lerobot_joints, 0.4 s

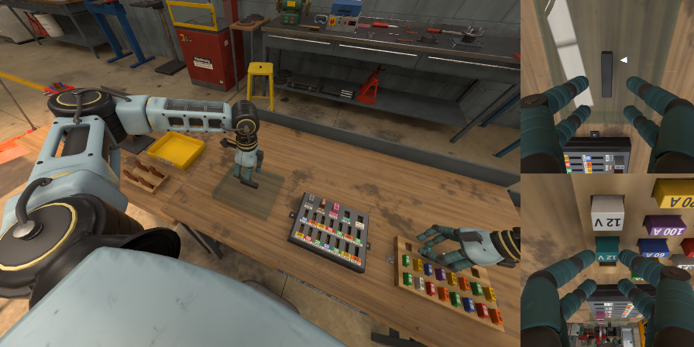R joints 86 68 -108 84 -60 65 0, 470 -328 56, -3 46 -89, -100 -7 0, 23, tips 19 -20 131, 19 20 131, -19 20 131, -19 -20 131. L joints 92 63 -101 116 -94 81 57, 424 240 113, 0 0 -100, 100 6 0, 38, tips 19 27 131, 19 -27 131, -19 -27 131, -19 27 131. Torso joints 775. Base. Camera 120 35 588, 54 29 -79, 47 -88 0
{"right_j1.pos": 86.2, "right_j2.pos": 68.3, "right_j3.pos": -108.2, "right_j4.pos": 84.4, "right_j5.pos": -59.7, "right_j6.pos": 65.0, "right_j7.pos": 0.3, "right_grip.pos": 21, "right_thumb_x.pos": 18.5, "right_thumb_y.pos": -19.7, "right_thumb_z.pos": 131.3, "right_index_x.pos": 18.6, "right_index_y.pos": 19.8, "right_index_z.pos": 130.9, "right_middle_x.pos": -18.6, "right_middle_y.pos": 19.8, "right_middle_z.pos": 131.2, "right_ring_x.pos": -18.6, "right_ring_y.pos": -20.4, "right_ring_z.pos": 130.7, "left_j1.pos": 91.8, "left_j2.pos": 62.7, "left_j3.pos": -101.1, "left_j4.pos": 116.4, "left_j5.pos": -93.7, "left_j6.pos": 80.9, "left_j7.pos": 57.4, "left_grip.pos": 34, "left_thumb_x.pos": 18.6, "left_thumb_y.pos": 27.2, "left_thumb_z.pos": 131.1, "left_index_x.pos": 18.6, "left_index_y.pos": -27.0, "left_index_z.pos": 131.3, "left_middle_x.pos": -18.6, "left_middle_y.pos": -27.0, "left_middle_z.pos": 131.3, "left_ring_x.pos": -18.6, "left_ring_y.pos": 27.1, "left_ring_z.pos": 131.3, "t1.pos": 774.9, "forward.pos": 0.0, "left.pos": 0.0, "turn_left.pos": 0.0}

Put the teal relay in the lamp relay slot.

{"right_j1.pos": 86.3, "right_j2.pos": 68.5, "right_j3.pos": -108.1, "right_j4.pos": 84.7, "right_j5.pos": -59.9, "right_j6.pos": 65.1, "right_j7.pos": 0.5, "right_grip.pos": 2, "right_thumb_x.pos": 18.5, "right_thumb_y.pos": -4.6, "right_thumb_z.pos": 125.8, "right_index_x.pos": 18.6, "right_index_y.pos": -1.7, "right_index_z.pos": 122.5, "right_middle_x.pos": -18.6, "right_middle_y.pos": -2.7, "right_middle_z.pos": 122.5, "right_ring_x.pos": -18.6, "right_ring_y.pos": 0.8, "right_ring_z.pos": 123.1, "left_j1.pos": 91.8, "left_j2.pos": 62.7, "left_j3.pos": -101.1, "left_j4.pos": 116.4, "left_j5.pos": -93.7, "left_j6.pos": 80.9, "left_j7.pos": 57.4, "left_grip.pos": 34, "left_thumb_x.pos": 18.6, "left_thumb_y.pos": 27.0, "left_thumb_z.pos": 130.3, "left_index_x.pos": 18.6, "left_index_y.pos": -27.3, "left_index_z.pos": 131.5, "left_middle_x.pos": -18.6, "left_middle_y.pos": -27.3, "left_middle_z.pos": 131.5, "left_ring_x.pos": -18.6, "left_ring_y.pos": 27.4, "left_ring_z.pos": 131.4, "t1.pos": 774.9, "forward.pos": 0.0, "left.pos": 0.1, "turn_left.pos": 0.0}
